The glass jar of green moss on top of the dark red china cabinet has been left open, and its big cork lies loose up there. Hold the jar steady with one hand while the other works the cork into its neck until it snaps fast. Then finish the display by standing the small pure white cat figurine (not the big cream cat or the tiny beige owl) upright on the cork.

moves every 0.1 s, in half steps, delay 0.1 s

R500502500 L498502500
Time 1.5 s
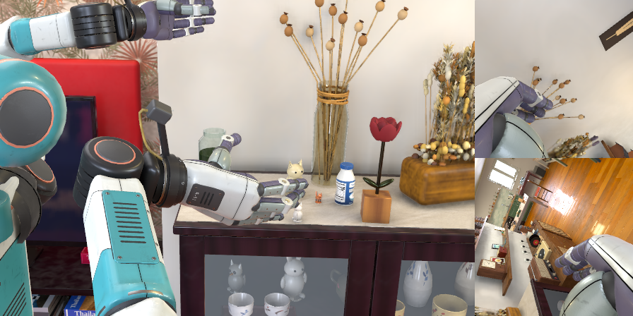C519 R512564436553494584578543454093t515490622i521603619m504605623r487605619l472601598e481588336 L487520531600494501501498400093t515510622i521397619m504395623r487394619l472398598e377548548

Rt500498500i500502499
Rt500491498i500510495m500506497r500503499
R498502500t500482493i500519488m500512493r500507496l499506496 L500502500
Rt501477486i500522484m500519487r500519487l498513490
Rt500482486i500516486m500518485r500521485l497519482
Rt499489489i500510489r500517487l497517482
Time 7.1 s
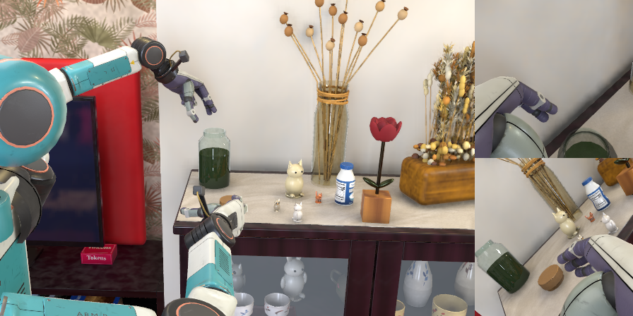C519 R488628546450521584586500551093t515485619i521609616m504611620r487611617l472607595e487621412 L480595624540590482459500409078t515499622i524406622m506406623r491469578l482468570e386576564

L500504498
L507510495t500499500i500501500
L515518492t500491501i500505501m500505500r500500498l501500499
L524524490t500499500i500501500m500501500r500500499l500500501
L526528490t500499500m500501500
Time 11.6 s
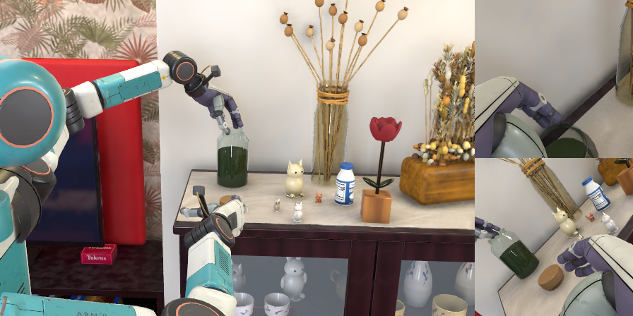C519 R488628546450521584586500551093t515485619i521609616m504611620r487611617l472607595e487621412 L499604624540590482459500409052t516485622i524421623m506416623r492470574l482469567e401583568

Lt500497500i500502500
Lt500496500i500502500m500507499
L498498498t500498500i500501500m500503500
L496490497t500500499i500499500m500499500l500500501
L491490503497500493500t500501500i500498500l500500501
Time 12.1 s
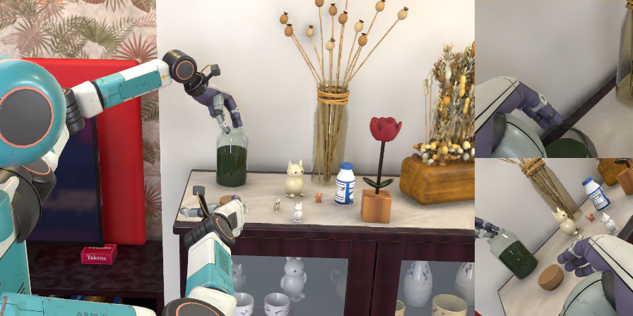C519 R488628546450521584586500551093t515485619i521609616m504611620r487611617l472607595e487621412 L499602624540590482459500409049t516484622i523422623m506418623r492470574l482469567e401583568

L480494509492500485500t500503500i500497500m500498500l501500500
L470502513488500476500t500503500i500496500m500498500r500500501l501500500
L462506520487500470500t500507500i500492500m500495500r500500502l500499502
L462508522487500470500t500510500i500489499m500492500r500499503
L467508519486500471500t500513501i500488499m500490500
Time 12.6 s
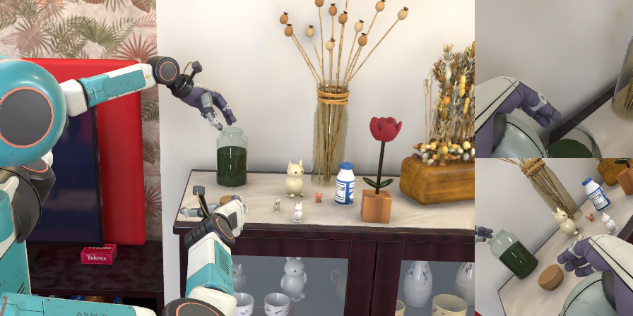C519 R488628546450521584586500551093t515485619i521609616m504611620r487611617l472607595e487621412 L492602628559577474459500409063t516491622i524414623m506412623r492469576l482468568e391582566

L473508514489500478500t500511500i500489498m500490500l500499502
L482506509494500485500m500494500
L489504506497500491500
hold
hold
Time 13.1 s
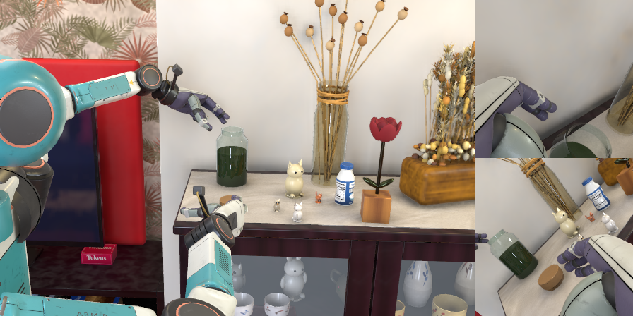C519 R488628546450521584586500551093t515485619i521609616m504611620r487611617l472607595e487621412 L488603630568567469459500409084t515502622i524403621m506403623r492469577l482467570e387584565

Ll501500501
hold
Lt499502500i500498499
Lt499510500i500489496m500493498r499498506l500500502
Lt499522496i499479490m499485494r496479527l497492516
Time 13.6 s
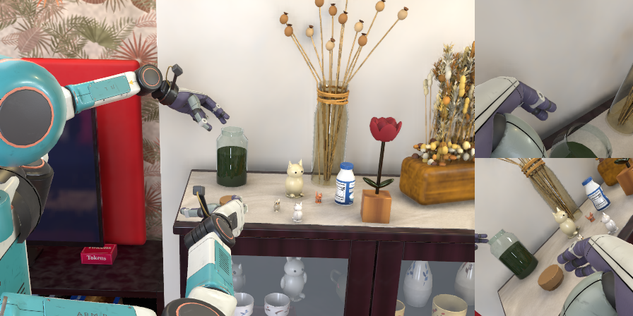C519 R488628546450521584586500551093t515485619i521609616m504611620r487611617l472607595e487621412 L488603630568567470459500409089t515504622i524400620m506402623r492468579l482468571e387584565

Lt500529487i498469480m498472485r494442537l491463532
Lt499525484i498476481m498473483r494411520l487425519
Lt499514488i498487487r497420498l487419493
Lt500506493m499490492r502452486l493442477
Lt501502497r503482489l500478483
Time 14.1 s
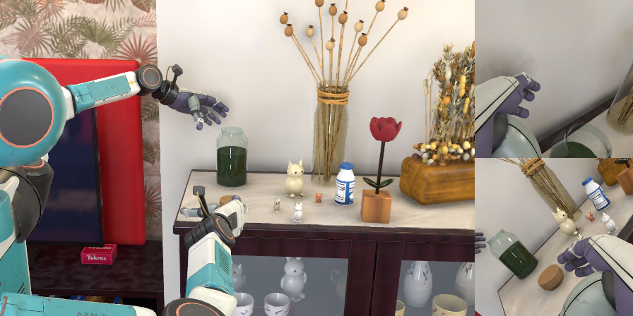C519 R488628546450521584586500551093t515485619i521609616m504611620r487611617l472607595e487621412 L488603630568567470459500409093t514536607i521370599m504370605r485375605l467384586e387584565

Lm500498498r502493494l502493492
L502506498t500497501i500503503m500505504r500503503l503502503
L509514495t500493505i500507507m500509508r500508508l502506507
L517522493t500492508i500510509m500512510r500511510l503509510
L524530492t500489508i500511509m500512509r500510508l502510510
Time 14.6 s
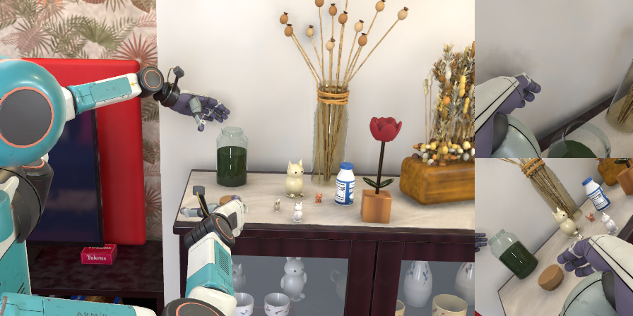C519 R488628546450521584586500551093t515485619i521609616m504611620r487611617l472607595e487621412 L490605629568567469459500409093t515531610i521376605m504376610r487377608l471384587e388584565

L526534490t500489507i500511508m500511508r500510507l501510508
L524530492t500489505i500511508m500511508r500511507l500510507
L520526491t500491505i500511508m500510507r500510506l500505503
L515522492i500505503m500504503r500505503l500503502
L513518492t500496502i500505503m500504502r500503502l500501501
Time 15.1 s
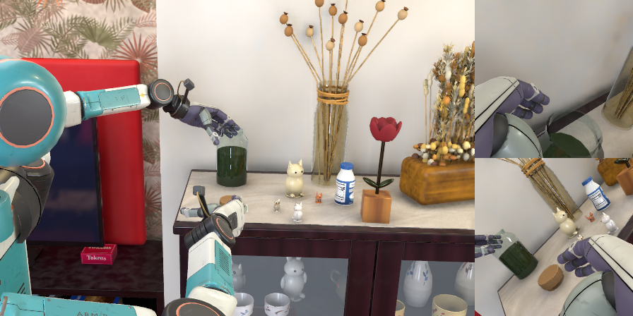C519 R488628546450521584586500551093t515485619i521609616m504611620r487611617l472607595e487621412 L496612627568567469459500409093t515516620i521392617m504391621r488391617l472396596e391585566

L513516492t500497500
L513516492t500497501i500505502m500503501
L513514494t500488502i500510503m500506501
L509510495t500499501i501500500m500499500
Lm500499500
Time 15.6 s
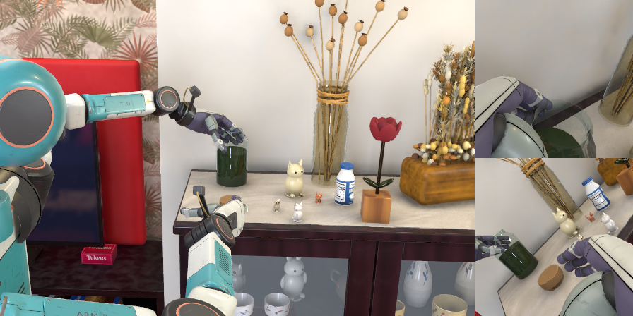C519 R488628546450521584586500551093t515485619i521609616m504611620r487611617l472607595e487621412 L500616625568567469459500409093t515507622i521400620m504396622r488392618l472397597e393586567

L498502500
Li500498499
hold
Lt500496501i500504502m500504501r500504501l500502502
Lt500492501i500507503m500507501r500508501l500504503
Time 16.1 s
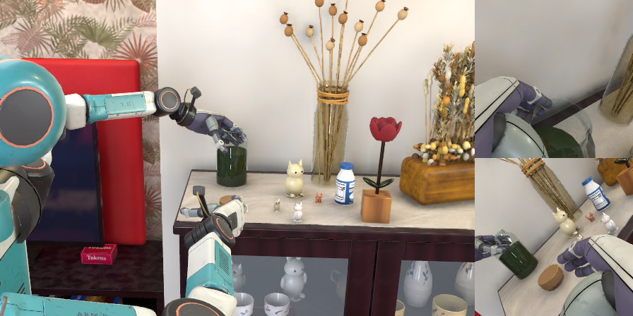C519 R488628546450521584586500551093t515485619i521609616m504611620r487611617l472607595e487621412 L500616625568567469459500409093t515512621i521395618m504394622r488393618l472397597e393586567

Lt500489500i500509503m500510500r500510501l500507504
Lt500490500i500509502m500511500r500510500l501508504
Lt500491500i500499500m500511500r500510500
Lt500501500i500495498m500505500r500505500
R498502498 Lt500492501i499498499m500502500r500499500
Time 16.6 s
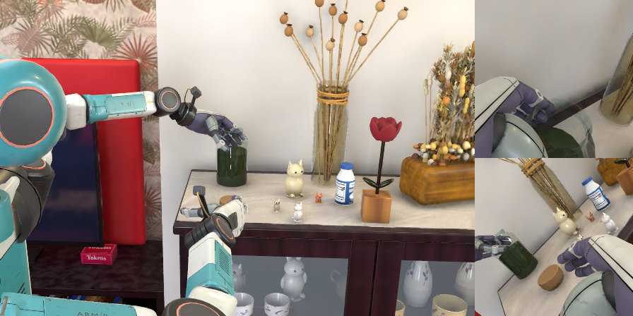C519 R488628546450521584586500551093t515485619i521609616m504611620r487611617l472607595e487621412 L500616626568567469459500409084t515502622i522399620m504406623r488407619l472406602e393586567

Lt501474500i499509502m500507500r500498500
Lt502456495i499519504m500512500r500500501
Lt502453491i500520503m500516499r500505501
Li499521503m500517499r500507501
Lt502455490i499522503m500518499r500505501l500501501
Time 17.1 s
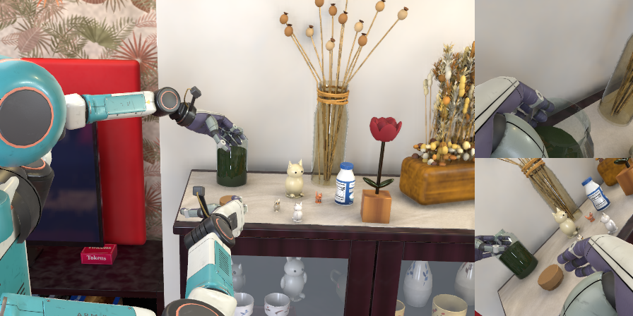C519 R488628546450521584586500551093t515485619i521609616m504611620r487611617l472607595e487622412 L500616625568567470459500409079t516497623i521402621m504405623r487406620l472406602e393586567

Lr501505500
Lt502454490
hold
L500498500t501454490m501518499r501506500
L500490500
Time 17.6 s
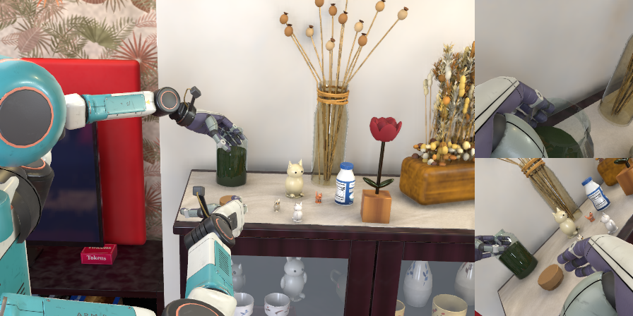C519 R488628546450521584586500551093t515485619i521609616m504611620r487611617l472607595e487622412 L500615625568567470459500409079t516497623i521402621m504406623r487406619l472407603e393586567

L500484500
L498480500r501508501
L496482497
L496488497
hold
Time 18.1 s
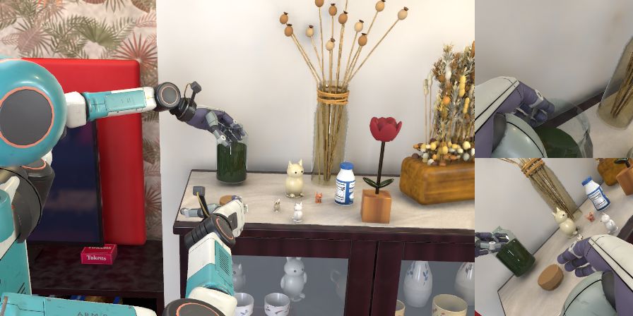C519 R488628546450521584586500551093t515485619i521609616m504611620r487611617l472607595e487622412 L500612626568567469459500409079t514497623i521402621m504406623r487406619l472407603e393585567

hold
hold
L489496490
L481496479500502500500e473500494
L467498462500504500500e455492489
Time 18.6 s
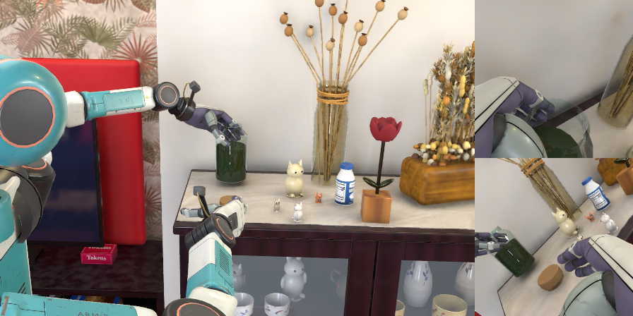C519 R488628546450521584586500551093t515485619i521609616m504611620r487611617l472607595e487622412 L498612624568567469459500409079t514497623i521402621m504406623r487406619l472407603e390585566

L456496448500508500500
L447496439500508500500
L447496437500508500500
L450498435500510502500
L452498436500510500500
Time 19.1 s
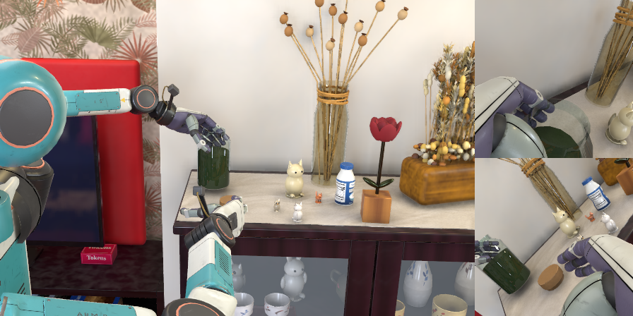C519 R488628546450521584586500551093t515485619i521609616m504611620r487611617l472607595e487622412 L486612608565567465452500412079t514497623i521402621m504406623r487406619l472407603e373581560

L454498434500510500500
L460496431500510500500
L469496426500510500500t504455490i499520503r500507501
L479498426498510500500
L489500427498510502500
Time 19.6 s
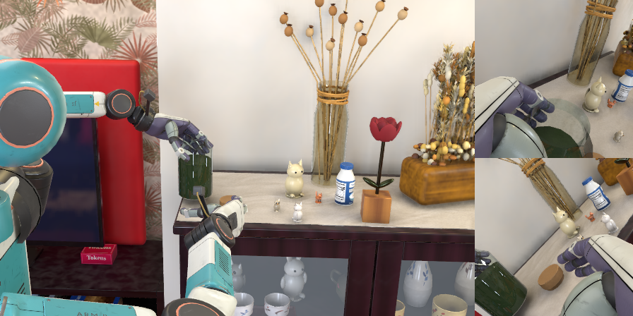C519 R488628546450521584586500551093t515485619i521609616m504611620r487611617l472607595e487622412 L476611589562567459445500416079t515497623i521401620m504406623r487406620l472407603e359578551

L497500429500510502500
L503498430500510500500
L509498429500510500500
L517500430500508500500
L521502432500508500500
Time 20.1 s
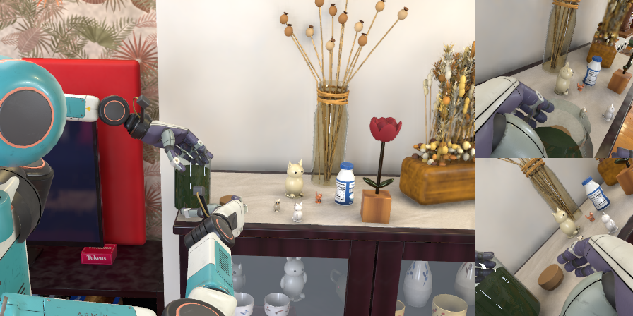C519 R488628546450521584586500551093t515485619i521609616m504611620r487611617l472607595e487622412 L478611569558567454438500421079t515497623i521401620m504406623r487406620l472407603e357572548

L522504439500508500500
L519506446500506500500
L512510463500504500500
L505514481
L501514492
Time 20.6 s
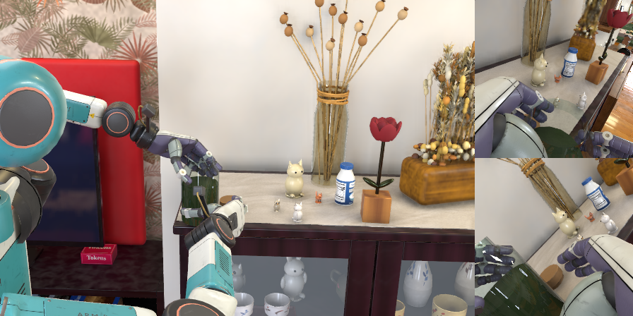C519 R488628546450521584586500551093t515485619i521609616m504611620r487611617l472607595e487622412 L483614557556567451435500424079t515497623i521401620m504406623r487406620l472407603e361564548

L498510498
L498504500
hold
hold
hold
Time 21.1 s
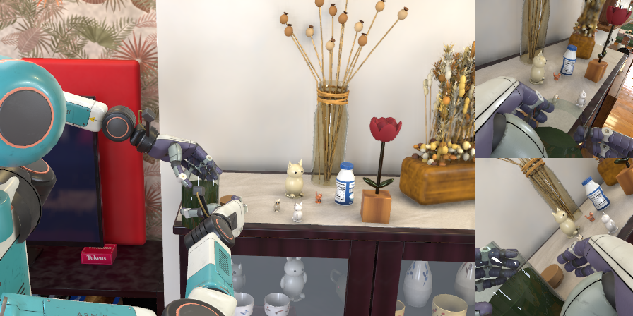C519 R488628546450521584586500551093t515485619i521609616m504611620r487611617l472607595e487622412 L483615557556567451435500424079t516498623i521401620m504406623r487406620l472407603e361564548

R494502509t500503502i500498502m500496502r500496502l500497502
R489504520t500505501i500499500m500497500
R483506528t500520504i500492503m500493502l500497502 Lt501455490r502506500
R483506532t500502500i500498501m500499500
R482506534t500511502i500492503m500496501
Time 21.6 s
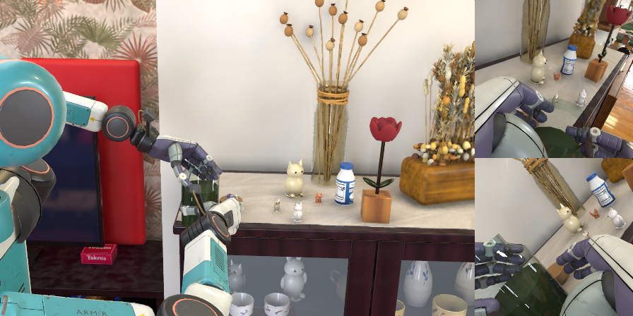C519 R485628552450521584586500551093t515497622i521604618m504605622r487607618l472604597e484623417 L482615557556567451435500424079t515498623i521401620m504406623r487406619l472407603e361564548

R483506532t501520501i500488503m500494501
R486506526500500498500t500493498i500502499m500501500 Lr501507501
R489504520t500491499i500503500m500500501r500497501l500498501
Rt501484498i500509498m500505500r500501500l500500501
Rt500492499i500504499r500501500 Lt506455490
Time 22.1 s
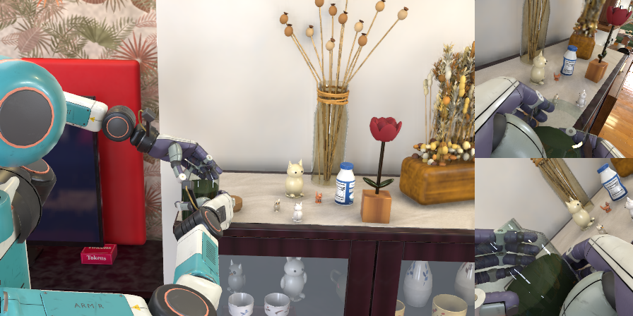C519 R482629558450521584586500552093t515491622i521604619m504605623r488606619l472602597e480623424 L482615557556567451435500424079t513497623i521401621m504405623r488405619l472407603e361564548

R500500498t500497499i500502499
hold
Rt500504501i500497501m500497500r500496501l500498501
Rt500507501i500494502m500494500r500493501l500496503
Rt500510501i500491503m500491500r500490501l500493504
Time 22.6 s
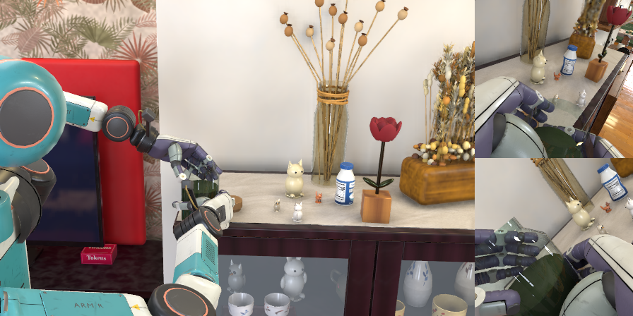C519 R482629558450521584586500551093t515490622i521603619m504604622r488604620l472601598e480623424 L482615557556567451435500424079t515497623i521401620m504406623r488406620l472407603e361564548

Rt500510501i500491503m500489501r500489500l500493504
Rt500509500m500489500r500489500l501494503
Rt500499500i500506498m500494500r500497499
Rt500501500i500504499m500501500r500498500l500497501
Rt500518501i500491502m500497500
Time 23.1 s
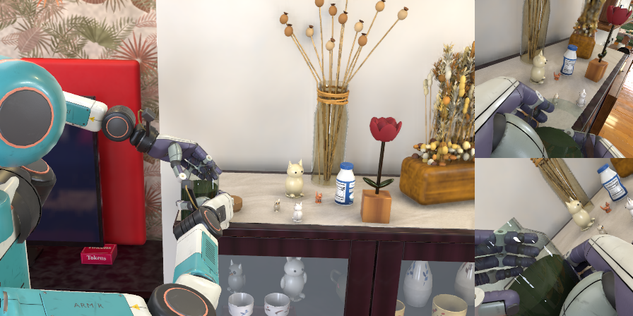C519 R482629558450521584586500551087t515496622i521602620m504594623r487594619l472593603e480623424 L482615557556567451435500424079t516498623i521401621m504406623r488406620l472407603e361564548

Rt501537497i499480504m500491500r500495501
Rt503549492i499473503m500485499r500493501
Ri499477503
Rt502548491i500476503m500485499l500499501
Ri500478502
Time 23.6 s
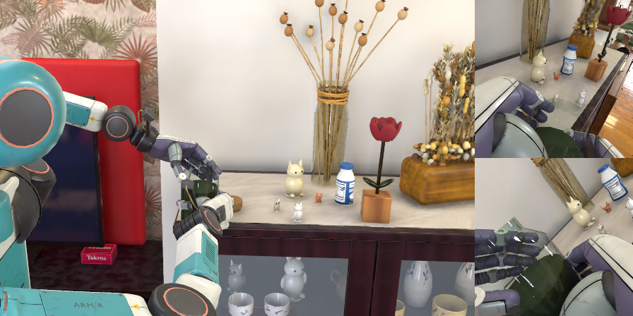C519 R482629558450521584586500552081t516500623i521597621m504593623r487593620l472592603e480623424 L482615557556567451434500424079t516498623i521401621m504406623r488406620l472407603e361564548

hold
hold
L500504498t501465495i499516503m500513500r501505500
Lt500488500i500505501m500504500r500502500
L500504498500500500500t500501500i500499500m500499500r500499500
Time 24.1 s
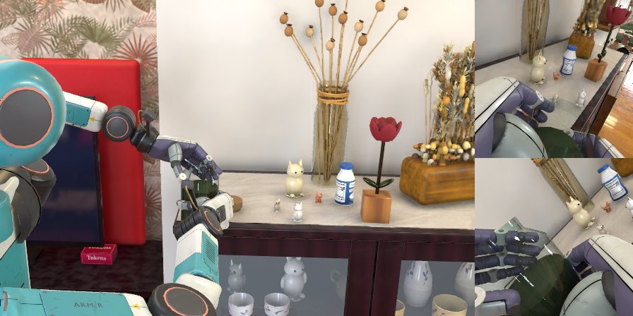C519 R482629558449521584586500552080t515500623i521596621m504593623r487593620l472591604e481623424 L482615557556567451434500425081t515499623i521401620m504406623r487406619l472407603e361564548

Ll500499500
Lt501500500i500499500m500499500r500499500
Li500499500m500499500r500499500l500498499
Lt501501500i500498499m500497500r500497500l500497499
Lt501505499i500494497m500493500r500496501l500495498
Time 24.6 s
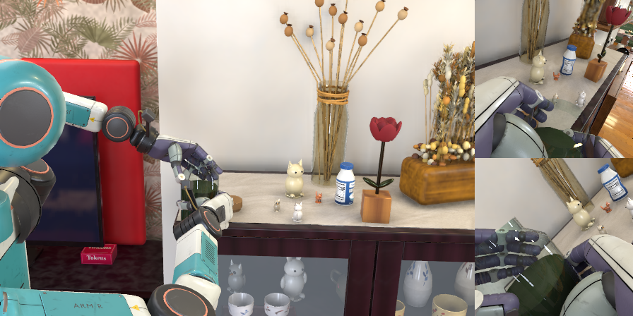C519 R482629558450521584586499551080t515500623i521596621m504593623r487593620l472591604e480623424 L482615557556567451434500425086t515502622i521398620m504404623r487404620l472405602e361564548

Lt500511499i500487493m500490499r500493500l500493497
Lt499511498m500489497r500490498l500493496
Lt499509498i500492495m500491497r500489497l500496497
Ri499480502 Lt500504498i500499498m500496498r500493498l500496497
L500500500i500502501m500499500l500497498
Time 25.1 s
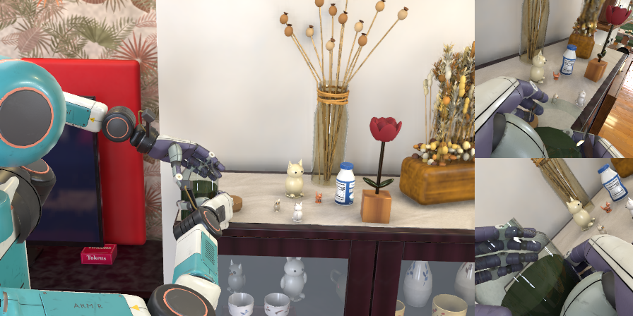C519 R482629558450521584586499551080t515500623i521596621m504593623r487593620l472591604e480623424 L483616557556567451434500425093t515514620i521386613m504390620r487391618l472398598e362564548

L497496506i500503502
L492490511i500503502
L483478518i500503502
L474470524i500503502
L474468536i500503502
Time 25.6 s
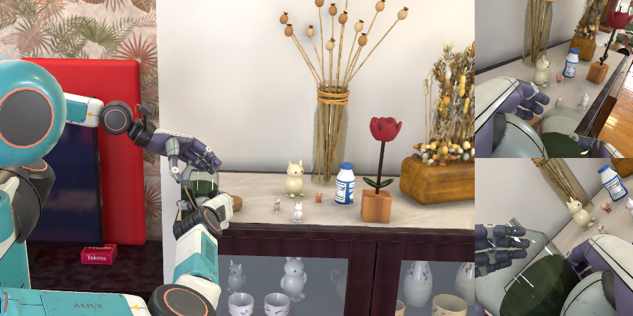C519 R482629558450521584586499551080t515500623i521596621m504593623r487593620l472591604e480623424 L479611561556567451435500424093t516514620i521390616m504391621r487391618l472395596e357570547

L480474551502504502500
L495492568505508505500
L511514581509510507500
L528532579511510510500
L537542571511510510500
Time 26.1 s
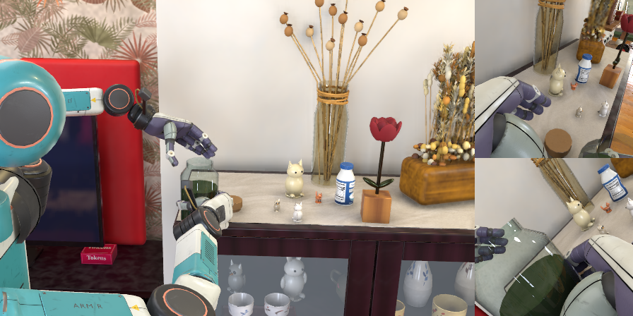C519 R482629558450521584586499551080t515500623i521596621m504593623r487593620l472591604e480623424 L479610579549572451429500429093t515514620i521392617m504391621r487391618l472395596e362581554

L544552552511512510500
L550556532511510510500
L548554516509508507500
L540546504507506505500
L526532500505504505500
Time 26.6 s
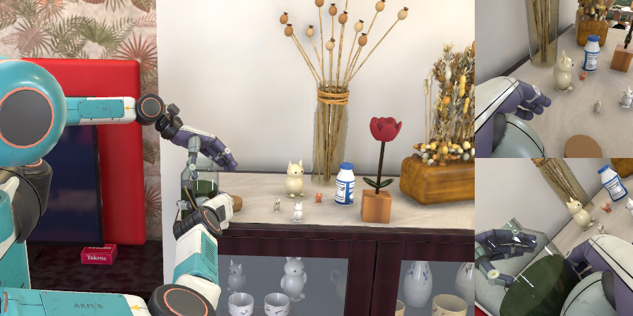C519 R482629558450521584586499551080t515500623i521596621m504593623r487593620l472591604e480623424 L491624588539579453423500436093t516514620i521392617m504391621r487391618l472395596e378585562

L516520499504502503500
hold
Ri500481502r501493501
hold
L500502500
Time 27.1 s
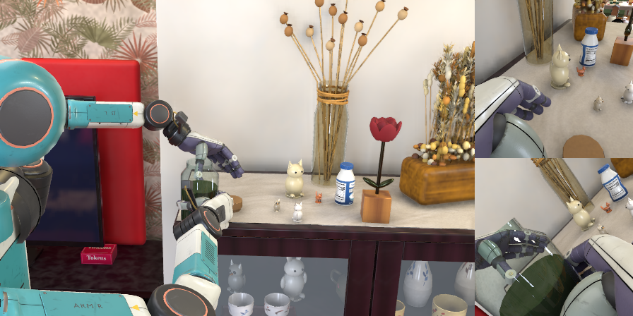C519 R482629558450521584586499551080t515500623i521596621m504593623r487593620l472591604e480623424 L493626588537581454422500437093t515514620i521392617m504391621r487391618l472395596e380585563

hold
Lt499499500r500501500
R500502500 Lt499498501i501502501m501501500r500518504l500506503
Lt500497502i502503502m502503501r501548498l502531508
Lt500497502i502504502m502504502r503569474l506558497
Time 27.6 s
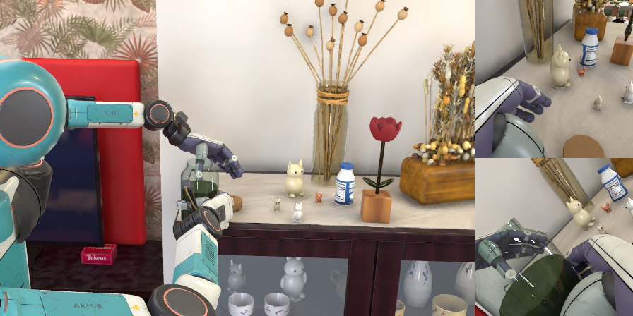C519 R482629558450521584586499551080t515500623i521596621m504593623r488593620l472591604e480623424 L493626588537581454422500437093t515513620i522394618m504392621r487409621l472403600e380585563

Lm502503502r504559459l509561479
Lt500498501r503533463l507542470
Li501500500l505519475
Ll502505491
L500504498t500498500i500501501m500502500r500500497l502502494
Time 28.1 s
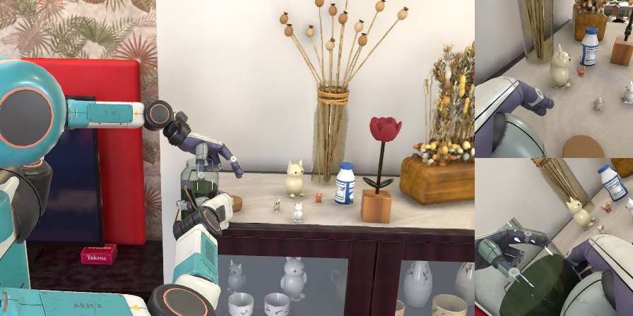C519 R482629558450521584586499551080t515500623i521596621m504593623r488593620l472591604e480623424 L493626588537581454422500437093t515510622i524396619m506395623r491469580l480467574e380585563

L506510491t500495500i500505502m500506500
L513520484t500491500i500508502m500509500r500500498
L518528478t500490500i500510503m500511500
L520534477t500492500i500506502m500505500
L515532480502500500500t500486500i500507502m500509500r500501498l501501498
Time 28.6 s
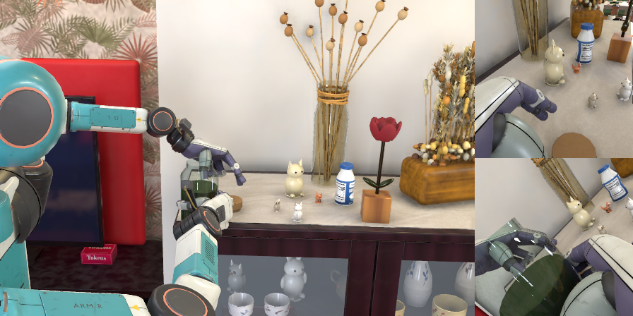C519 R482629558450521584586499551080t515500623i521596621m504593623r488593620l472591604e480623424 L497632584537581454422500437079t515499622i524406622m506405623r491468578l481467571e382585564

Ri500482502 L508524487t500499500i500498500m500501500r500500499l501500500
L503520492t500499500i500501500m500504500l501500500
L505522495t500499500i500503501m500502500
L505522495t501481498i499513501m500511499r500501497l501500498
L503518496t500501500i500502501m500501500r500501500l501500500
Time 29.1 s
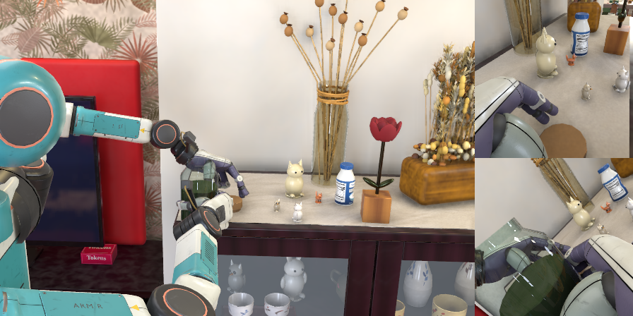C519 R482629558450521584586499551080t515500623i521596621m504593623r488593620l472591604e480623424 L498638581537581455422500437064t515491622i524412623m506412623r491469577l481468570e384585565

L500510498t500504500m500498500r500500501
Lt499511500
Lt500505500
Lt500501500
Lt500499500i500501500m500502500
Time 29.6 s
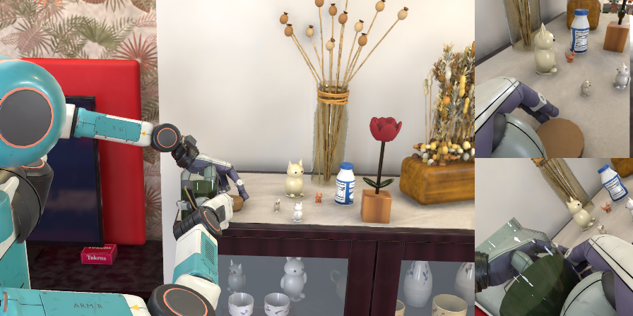C519 R482629558450521584586499551080t515500623i521596621m504593623r488593620l472591604e480623424 L498639581537581455422500437070t515495622i524410623m506410623r491469578l482468570e385585565

Lt500495500i500504500m500505500
L502502500t500492500i500508500m500509500
Lt500489500i500510500m500511500
Lt500491500i500511500m500511500
Rt504548490i500483502r499493501 Lt500493500i500506500m500507500
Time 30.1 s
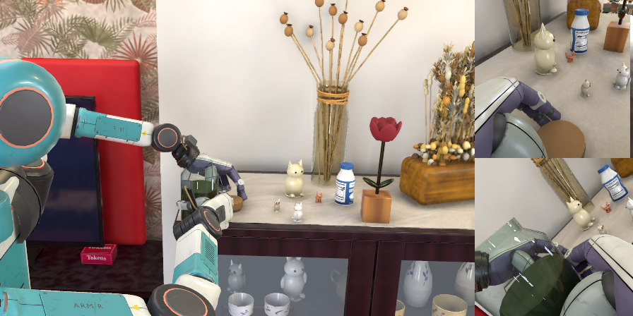C519 R482629558450521584586499551080t515500623i521596621m504593623r488593620l472591604e480623424 L499639581537581455422500437053t515487622i524420623m506420623r491469579l482468570e385585565

Lt500497499i500503500m500504499r500500499
Lt502479495i499511499m500511496r500501496l501500497
Rm500484500 Lt503463488i498520497m499520493l502501496
Lt504458486i498522497m499522493r500501496
Lt504457484i498526495m499525492r500501496l502501496
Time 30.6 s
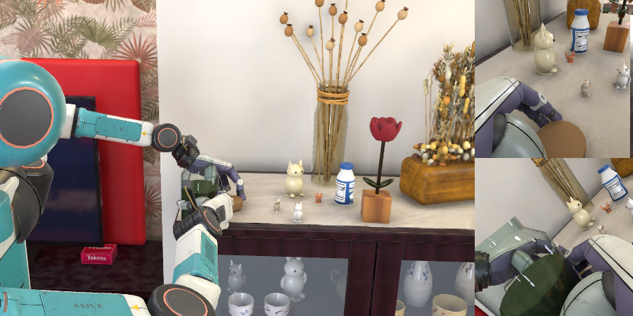C519 R482629558450521584586499551080t516501623i521597621m504594623r487594620l472591604e480623424 L499639581537581455422500437049t516486622i524421623m506422622r491469575l483469567e385585565

Lt504457483r500501496l501501496
L500502500r500501496
L502502500r500501496l501500496
Lr500501496l501500496
Rt502546490m500483499r501493501 L502502500
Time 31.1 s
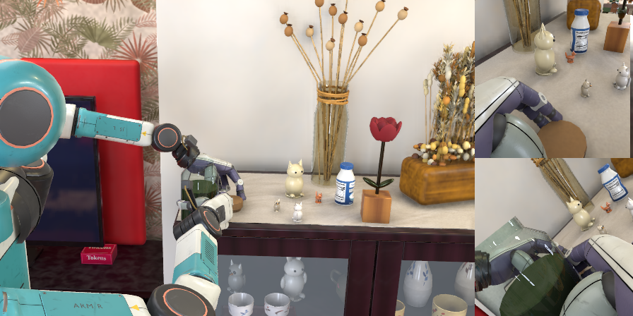C519 R482629558450521584586499551080t516501623i521597621m504594623r487594620l472591604e480623424 L499639581537581455422500437049t516485622i524422623m506422623r492471570l484470561e385585565

Lr500501496l500500497
hold
Li497526495r500500496
hold
hold
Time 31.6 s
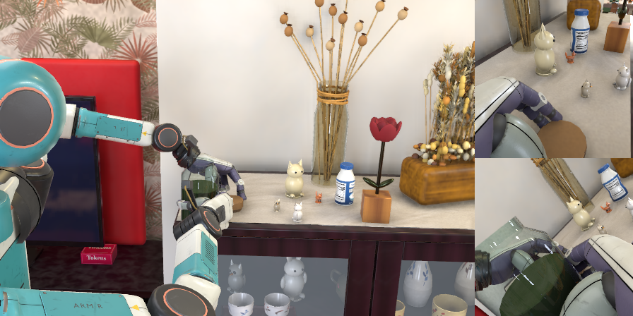C519 R482629558450521584586499551080t516501623i521597621m504594623r488594620l472591604e480623424 L499639581537581455422500437049t516485623i524422623m506422623r492472566l483470557e385585565

L502492502t503457483r500500497l501499500
L503478505
L505456507500498500500
L505436509500496500500
L503420505500496500500
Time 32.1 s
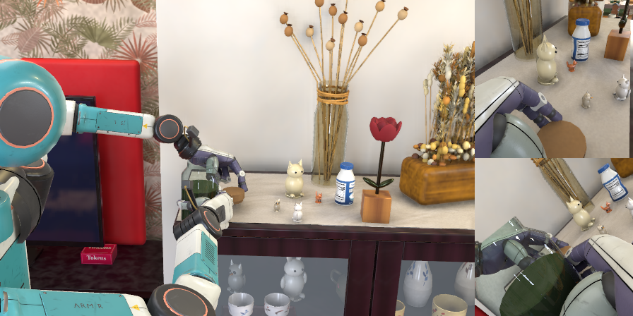C519 R482629558450521584586499551080t516501623i521597621m504594623r488594620l472591604e480623424 L500629583538581455423500436049t515486623i524422623m506422623r492472565l484469556e385584565

L500410498500496500500e492494497
L495406493e492494497
L490404488500496500500e492492497
L483410477
L473418465500496500500
